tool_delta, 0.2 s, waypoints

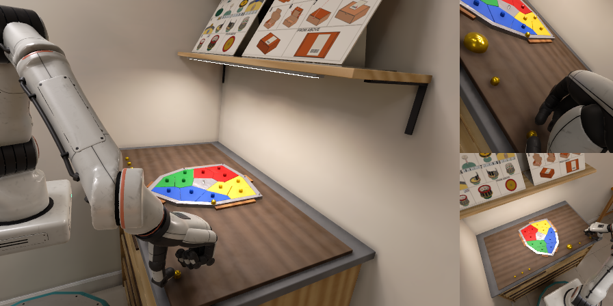R -74 460 484, 3 100 3, 59 -4 81, 10, tips 25 44 154, 25 89 156, 9 62 105, -14 58 93, -30 55 85. Base. Camera 482, 3 33 94, 100 -9 0

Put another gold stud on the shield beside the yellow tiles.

R500499511500500500496t500501500i500495500m500500501r500500499l500500500 B500500500
